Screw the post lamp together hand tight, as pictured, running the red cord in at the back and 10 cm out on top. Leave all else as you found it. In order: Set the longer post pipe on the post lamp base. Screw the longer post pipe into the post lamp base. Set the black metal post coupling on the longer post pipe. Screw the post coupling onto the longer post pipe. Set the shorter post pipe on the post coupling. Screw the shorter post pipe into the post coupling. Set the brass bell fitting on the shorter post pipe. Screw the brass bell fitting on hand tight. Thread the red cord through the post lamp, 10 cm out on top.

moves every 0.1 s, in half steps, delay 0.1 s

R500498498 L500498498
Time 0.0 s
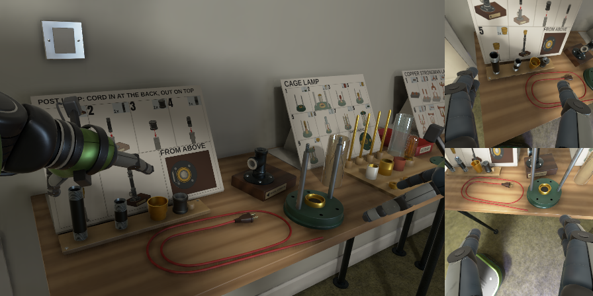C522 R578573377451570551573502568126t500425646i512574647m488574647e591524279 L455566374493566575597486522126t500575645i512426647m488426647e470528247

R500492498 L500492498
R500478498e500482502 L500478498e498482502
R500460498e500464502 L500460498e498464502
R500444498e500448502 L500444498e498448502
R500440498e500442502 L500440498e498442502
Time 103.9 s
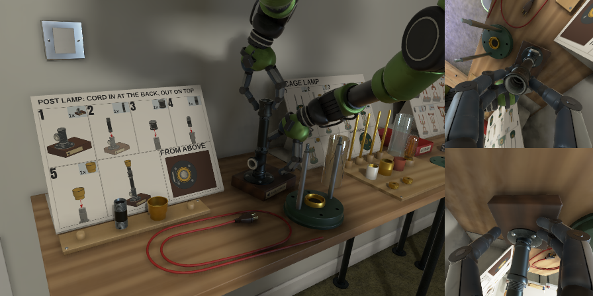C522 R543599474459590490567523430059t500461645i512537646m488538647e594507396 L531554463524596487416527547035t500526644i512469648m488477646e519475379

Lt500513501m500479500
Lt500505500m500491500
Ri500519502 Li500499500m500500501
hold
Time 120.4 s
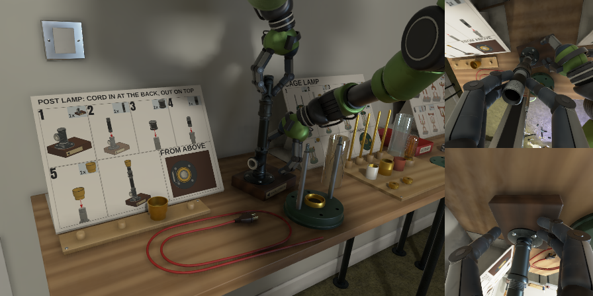C522 R543599474458590490567523430060t500461645i512538646m488538647e594507396 L532544462480598493592521534018t500519645i512483646m488483646e515481375

L499498496500584500500m500509497
L497498495500620500500t500486495i500509497m500510497
L497498495500642500500
L496498493500652500500
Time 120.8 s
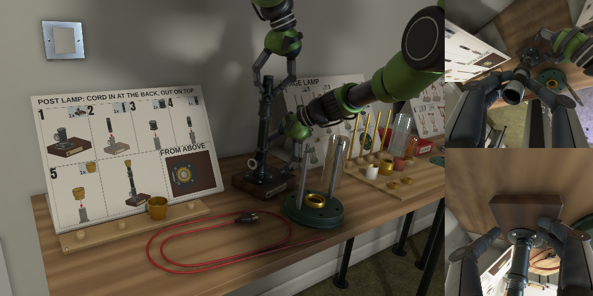C522 R543599474458590490567523430059t500461645i512538646m488538647e594507396 L532544462478598502597522492017t500519645i512484646m488484646e516479376

L495498495498658500500m500509497
L495498495498658500500
L493498495496658501500
L493498495496658501500t500487495i500507497m500508497
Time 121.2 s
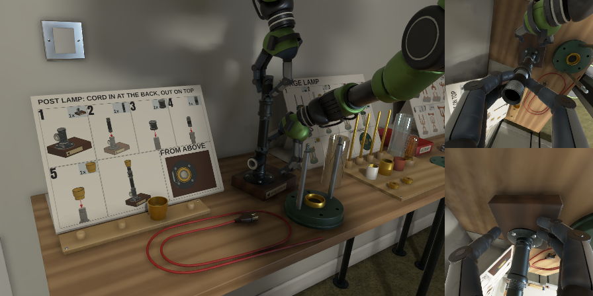C522 R543599474458590490567524430059t500461645i512538646m488538647e594507396 L532544462487597518559522423017t500519645i512484646m488484646e517473381

L491498498496658501500
L492498500496658501500
L492498500498660500500
L492498502498660502500t500486495i500509497m500509497
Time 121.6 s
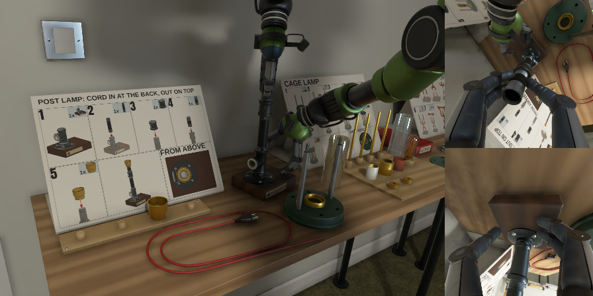C522 R543599474458590490568524430059t500461645i512538646m488538647e594507396 L531544462504598521482522404017t500519645i512484645m488484646e519468383

L494498501498660502500
Ri500523500 L495498503498658502500
L495498503500658502500
L497498505500658502500
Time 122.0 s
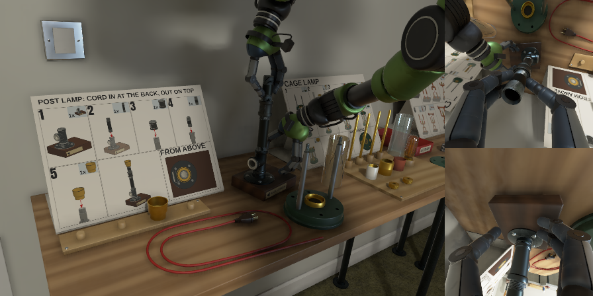C522 R543599474458590490568523430060t500461645i512538646m488538647e594507396 L531544462519598510416522450017t500518645i512484646m488484646e520471382

L497498505501658504500
L499498504501658504500
L501498504502658502500
L500498502502658502500
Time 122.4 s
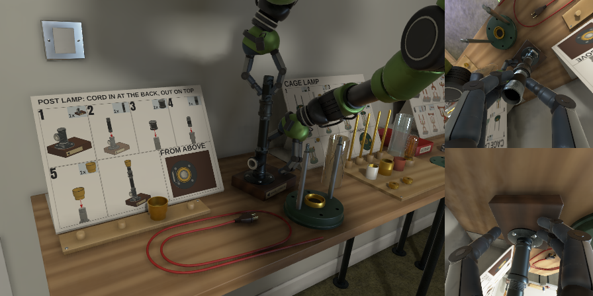C522 R543599474459590490568523430060t500461645i512539646m488538647e594507396 L531544462520598493407522531017t500518645i512484646m488484646e520477377

L500498502502658502500
L502498502502658502500t500488496i500509497m500509497
Ri500522501 L502498502502650500500
Ri500521501 L502498502502610500500
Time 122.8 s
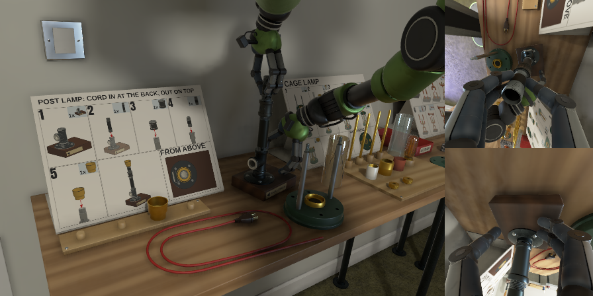C522 R543599474458590490567523430060t500461645i512539646m488538647e594507396 L531544463508598480462522590017t500519645i512484646m488484646e519483373

L500498500502564500500
L498498500t500488496i500508498m500508497
Lt500489496
Li500507497
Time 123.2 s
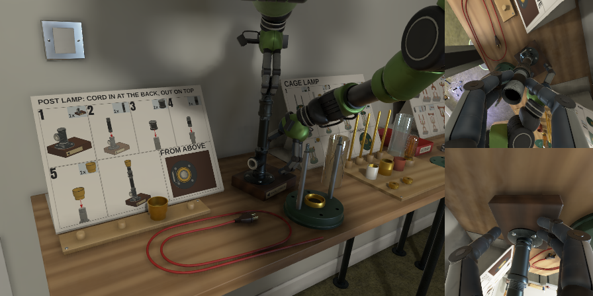C522 R543599474458590490567523430060t500461645i512538646m488538647e594507396 L531544463500598479497521598017t500518645i512483646m488483646e518484372

Lt500490497i500507497m500508497
Lt500493498i500505498m500506498
L498498498500496500500t500498499i500502499m500502499
L498498498500484500500t500501500i500499500m500499500
L497498497500446500500t500502500i500498500m500498500
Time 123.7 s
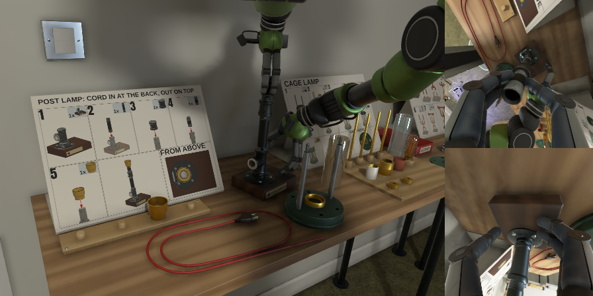C522 R543599474458590490568523430060t500461645i512538646m488538647e594507396 L531544463500598480497520598019t500519645i512482646m488482646e517484372

L495500497498402498500t500503500i500497500m500497500
L495500497500370500500t500504500i500496500m500496500
L495500497500354500500t500507500i500493500m500493500
L495500497500348502500
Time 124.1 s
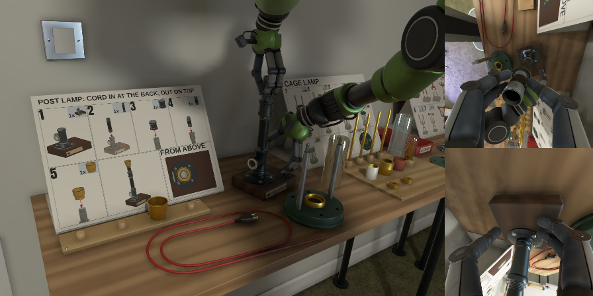C522 R543599474459590490568523430060t500461645i512538646m488538647e594507396 L531544462511598481451522585027t500523645i512479646m488478647e518483373

L497498497500344502500i500495500
L497500497500344502500
L497498497500342502500
L497500495500344502500
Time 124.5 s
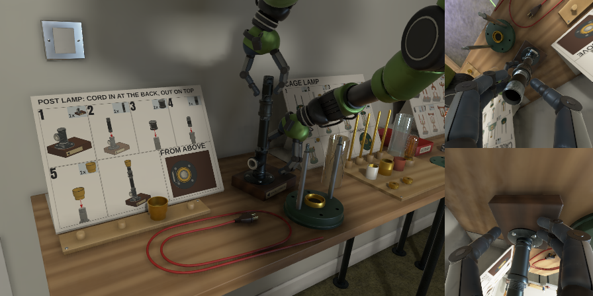C522 R543599474459590490568523430060t500461645i512538646m488538647e594507396 L531544462521598495405522521037t500528645i512473646m488473647e520479376

Ri500522501 L499498494500344502500
L499500494498344502500
L501498494498344502500
L501498494498344500500
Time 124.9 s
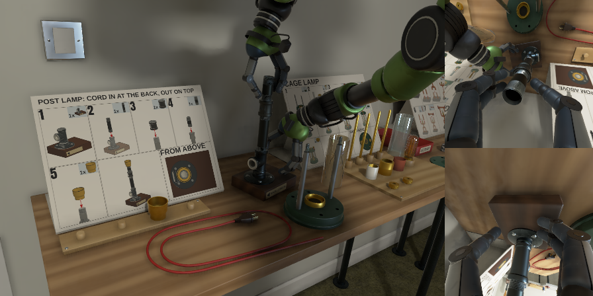C522 R543599474459590490568523430060t500461645i512538647m488538647e594507396 L531544462518598513421522443037t500528645i512473646m488473647e520473380

L503498493498344500500
L501498494498344500500
L501498496498344500500
L502498498498344498500
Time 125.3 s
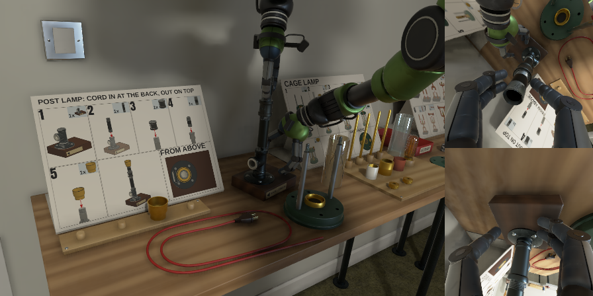C522 R543599474459590490568523430060t500461645i512538647m488538647e594507396 L531544462502598522490522403037t500528645i512473646m488473647e519468383

L503498497498344498500
L503498497500344498500
L504500499500342498500
L504500499500342498500
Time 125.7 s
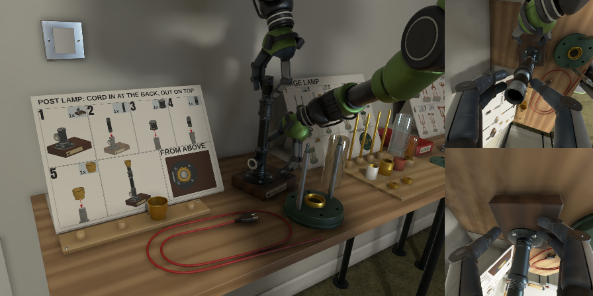C522 R543599474459590490568523430060t500461645i512538647m488538647e594507396 L531544462485597516565522427037t500528645i512473646m488473647e517471382

L502500502500342498500
L502500502502344498500
L502500502502352498500
L502500502501392496500
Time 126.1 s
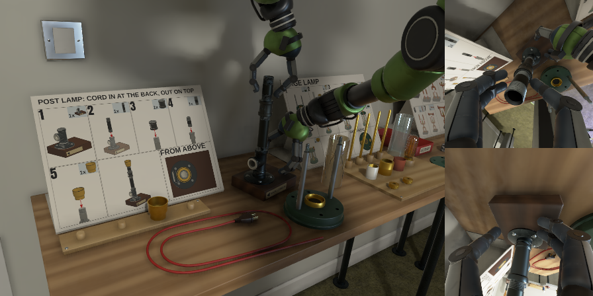C522 R543599474459590490568523430060t500461645i512538647m488538647e594507396 L531544462478597500597522501037t500528645i512473646m488473647e516477378

L502498502502436498500
L502500500
hold
hold
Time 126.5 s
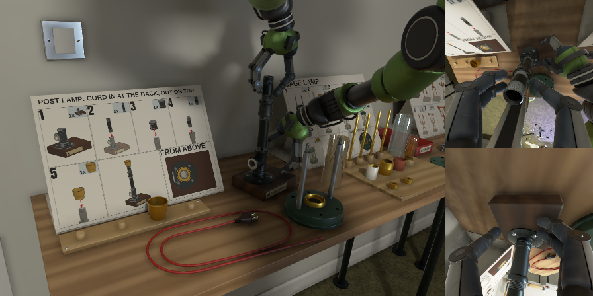C522 R543599474459590490568523430060t500461645i512538647m488538647e594507396 L532544462480598492591521536037t500528645i512473646m488473647e515481375

hold
L500500498500502500500t500496500i500503500m500504500
Lt500493500i500507500m500507500
L500500498500504500500t500492498i500506499m500506499
L500500500500504500500t500498500i500502500m500503500
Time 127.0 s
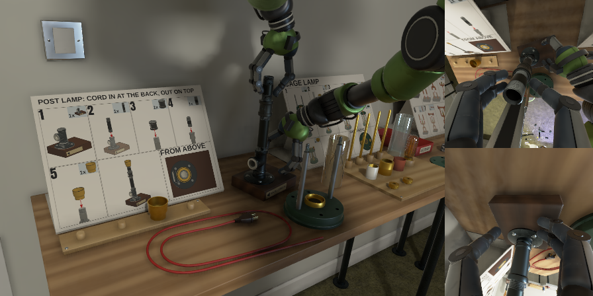C522 R543599474459590490568523430060t500461645i512538647m488538647e594507396 L532544462480598492591521537031t500525645i512476646m488476647e515481375

L500500500500504500500t500496500i500504500m500505500
Ri500521500 L500500500500504500500t500502501i500503501
L500500498500504500500i500504500
L500500498500512500500t500494498i500504499m500504499
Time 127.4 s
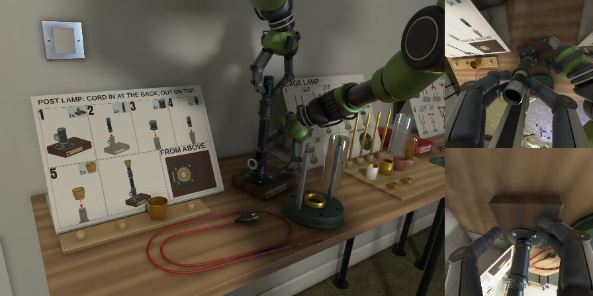C522 R543599474459590490568523430060t500461645i512538647m488538647e594507396 L532544462480598493591521535022t500521645i512480646m488482647e515481375

L499500496500546500500t500483494i500510496m500511496
L501500496500586500500t500479492i500513495m500514494
L501498494500620500500
L499498494500642500500t500481492i500513495m500515494
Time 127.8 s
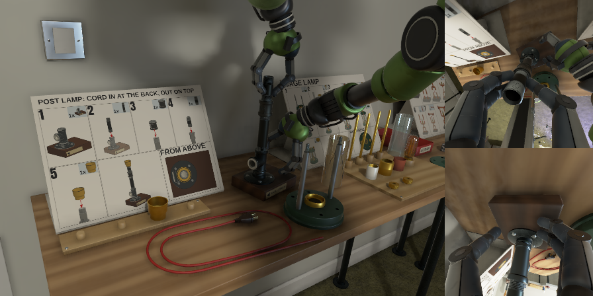C522 R543599474458590490568523430060t500461645i512538646m488538647e594507396 L532544462479598497596521517017t500519644i512484645m488484646e515480376

L496498493498652498500i500512496m500514495
L496498493498656498500t500483493i500511496m500513495
Ri500522501 L494498493498658500500i500510496
L495498495498658500500
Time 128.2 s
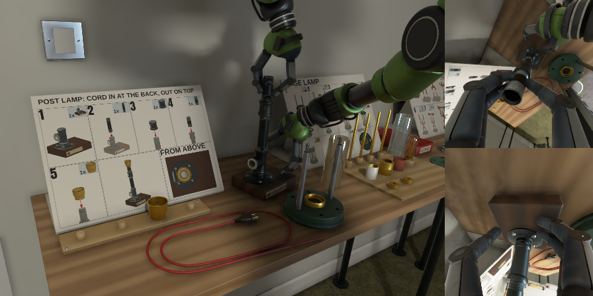C522 R543599474458590490567523430059t500461645i512538646m488538647e594507396 L532544462482598513580522445016t500518644i512484645m488484646e516474380

L493498495498658500500t500484494i500510497m500512496
L493498497496658501500i500509497
L491498498497658503500m500511496
L492498500498658502500t500485495
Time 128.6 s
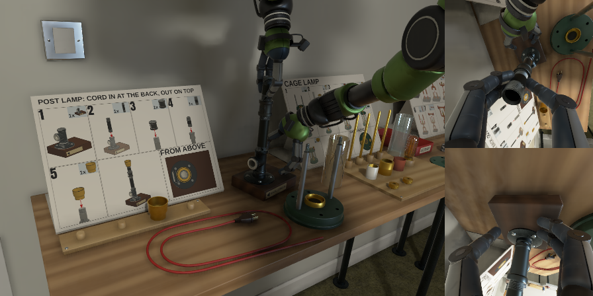C522 R543599474458590490568524430059t500461645i512538646m488538647e594507396 L531544462498598522512522403017t500518644i512484645m488485646e518469383

L492498500498658502500
L492498502498658502500
L495498503498660502500t500486495i500508497m500510496
L495498503501660504500
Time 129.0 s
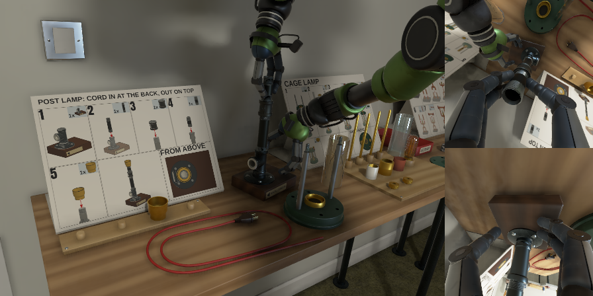C522 R543599474458590490568523430060t500461645i512538646m488538647e594507396 L531544462515598516436522426017t500519644i512484646m488484646e520469382

Ri500522501 L497498505501658504500t500487495
L497498505503658503500
L499498504500658502500
L499498504500658502500
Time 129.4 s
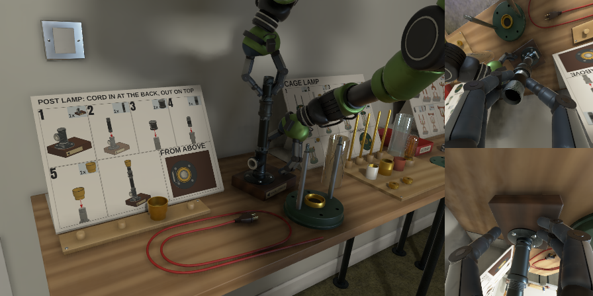C522 R543599474459590490568523430060t500461645i512538646m488538647e594507396 L531544462522598500402522500017t500518644i512484646m488484646e520476378

L501498504500658502500
L503498503502656502500
L503498503502656500500
L503500503502650500500
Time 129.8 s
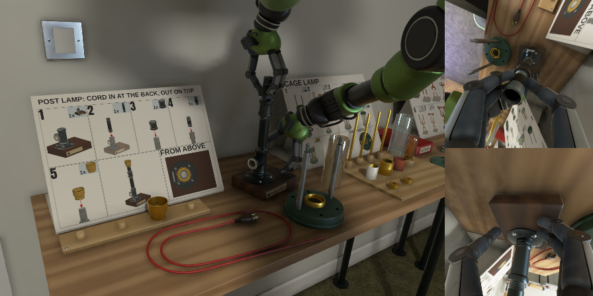C522 R543599474459590490568523430060t500461645i512539647m488538647e594507396 L531544462514598483436522573017t500518644i512484646m488484646e519481374

L502498502504610499500
L500498502504564499500
L500498500502528500500
hold
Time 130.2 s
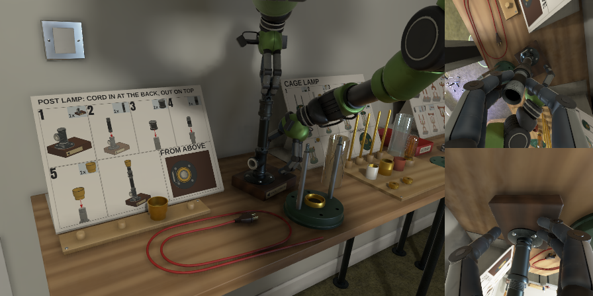C522 R543599474459590490568523430060t500461645i512538647m488538647e594507396 L531544463501598479494521598017t500518644i512484646m488484646e518484372

Ri500521501
hold
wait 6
L500496500500496500500t500493498i500505498m500506498
L498496500500486500500t500499500i500501500m500501500
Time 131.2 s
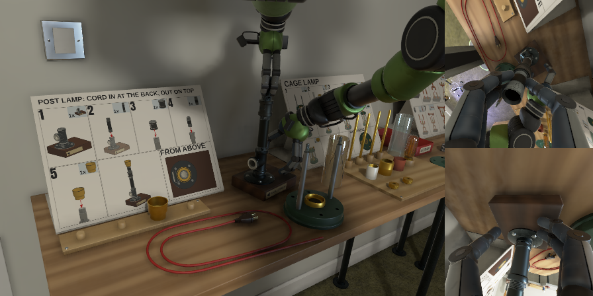C522 R543599474459590490568523430060t500461645i512538647m488538647e594507396 L531544463500598479498521598017t500518644i512484646m488484646e518484372

L498496498500446500500t500502500i500499500m500499500
L495498497500404500500t500503500i500497500m500498500
L495500497500370500500t500504500i500496500m500497500
L495500497500354500500t500506500i500493500m500492499
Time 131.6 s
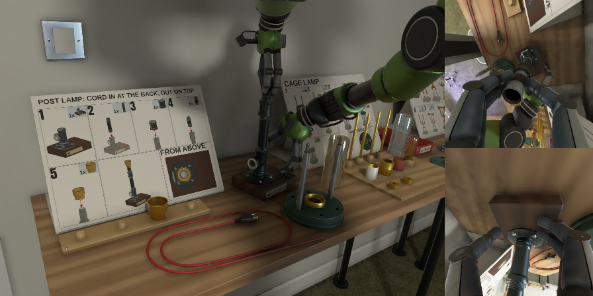C522 R543599474459590490568523430060t500461645i512538647m488538647e594507396 L531544463505598480477521595021t500521645i512482646m488481647e518484372

L495500497502346502500t500506500i500493500
L498498498502344502500m500494500
L497500497500344502500i500497501
L497500497500344502500
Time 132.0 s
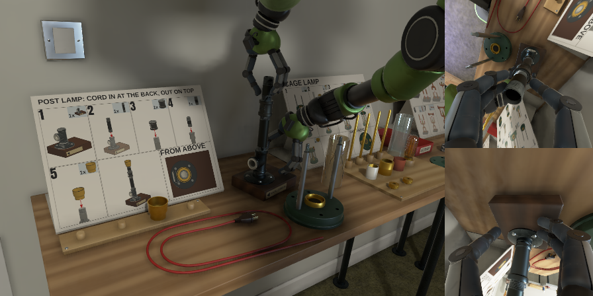C522 R543599474459590490568523430060t500461645i512538647m488538647e594507396 L531544462519598489416522549035t500527645i512475646m488474646e519481375

L497500495498344502500
L497498495498344502500t500500501
L499498494498344502500
L501498494498344502500
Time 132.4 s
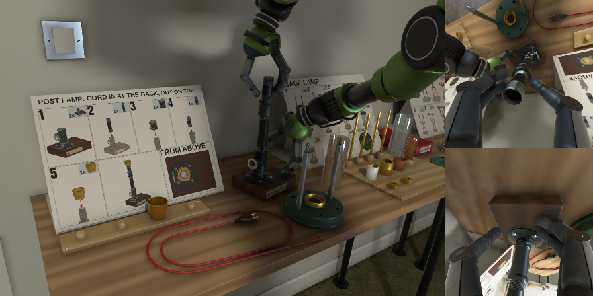C522 R543599474459590490568523430060t500461645i512538647m488538647e594507396 L531544462521598507407522470037t500528645i512474647m488473646e520474379

L501498494498344500500
L501498494498344500500
L501498494498344500500
L503498495498344500500
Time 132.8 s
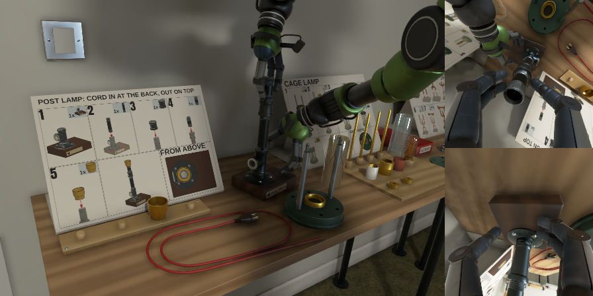C522 R543599474459590490568523430060t500461645i512538647m488538647e594507396 L531544462509598520460522411037t500528646i512474647m488473646e520468383

L503500495498344498500
L503500497500344498500
L504500499500342498500
Ri500520501 L504498499500342498500
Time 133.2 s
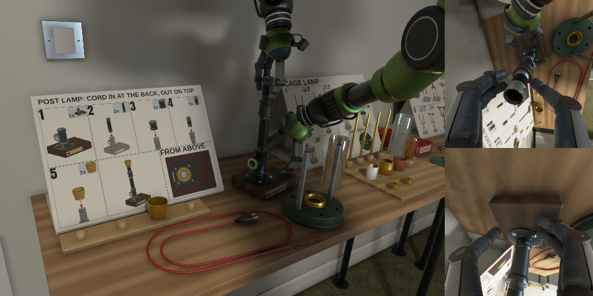C522 R543599474459590490568523430060t500461645i512538647m488538647e594507396 L531544462491598520540522411037t500528646i512474647m488473646e518469383

L502498500500342498500
L502500500500344498500
L502500502500344498500
L503500503502352498500
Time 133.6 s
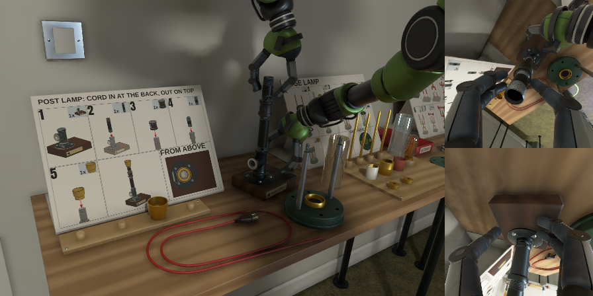C522 R543599474459590490568523430060t500461645i512538647m488538647e594507396 L531544462479597507593522471037t500528646i512474647m488473646e516476379

L502500502501390496500
L502498502
L502500500502472498500
hold
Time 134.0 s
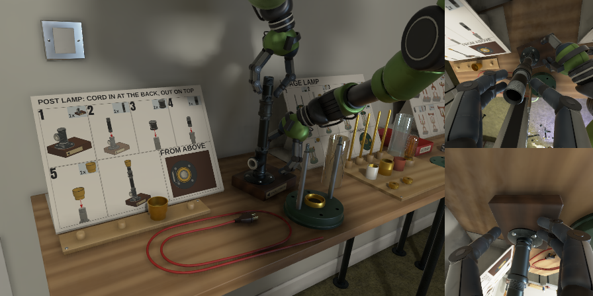C522 R543599474459590490568523430060t500461645i512538647m488538647e594507396 L532544462480598492592521533037t500528646i512474647m488473646e515481375

hold
hold
L500500498500502500500t500495500i500505500m500504501
L500500498500504500500t500494500i500506500m500510501
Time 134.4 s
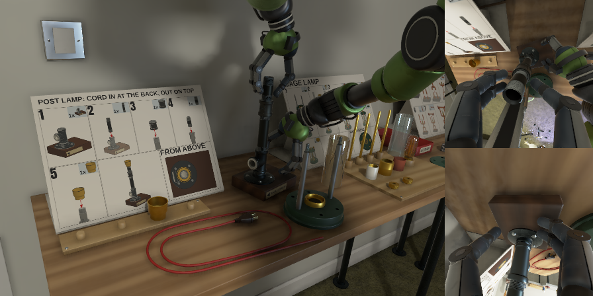C522 R543599474459590490568523430060t500461645i512538647m488538647e594507396 L532544463481598492590521537037t500528646i512474647m488473646e515481375

Lt500494500i500506500m500505500
L500500498500504500500t500494500i500506500m500507500
L500500498500504500500t500496499i500504499m500504499
L500500498500506500500t500489496i500508497m500509497
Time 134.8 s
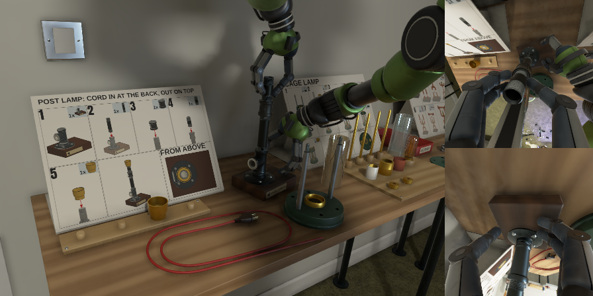C522 R543599474459590490568523430060t500461645i512538647m488538647e594507396 L532544462481598493591521535022t500521646i512481647m488481647e515481375

Lt500488495i500508497m500509496
L500498498500512500500t500490496i500506498m500507497
L500498498500544502500t500489496i500507498m500509497
L499498496500584502500t500487495i500508497m500510497
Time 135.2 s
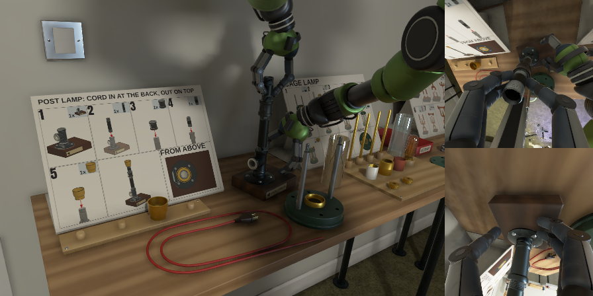C522 R543599474459590490568523430060t500461645i512538647m488538647e594507396 L532544462480598494593521531018t500519645i512483646m488483646e515481375

L499498494500620500500t500486495i500509497
L499498494498642500500
L497498495498652500500
L495498495498656500500t500487495i500508497
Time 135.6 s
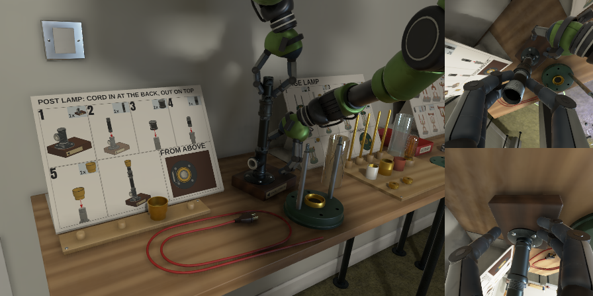C522 R543599474458590490567523430059t500461645i512538647m488538647e594507396 L532544462479598507594522472017t500519645i512484646m488484646e516478377

L495498495498658498500
L493498495498658498500
L493498495496658501500
Ri500521500 L493498497498658500500
